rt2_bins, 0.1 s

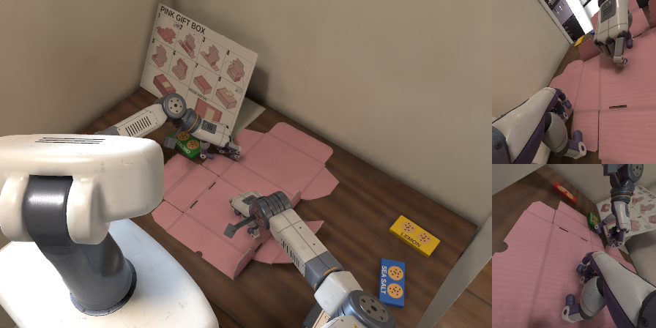R 462 157 759, 0 0 -100, 28 96 0, 30, tips 16 16 107, 16 78 107, 6 44 74, -10 40 66, -21 39 59. L 572 341 780, 10 -14 -98, -55 82 -17, 31, tips 16 -16 107, 16 -79 108, 6 -44 74, -10 -40 66, -21 -39 60. Base. Camera -14 -301 1866, 45 42 -79, 67 -74 -1

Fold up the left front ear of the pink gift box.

0 128 128 128 128 128 128 172 128 128 128 128 128 128 128 128 128 128 128 128 128 128 128 128 128 128 128 128 128 173 128 128 128 128 128 128 128 128 128 128 128 128 128 128 128 128 128 128
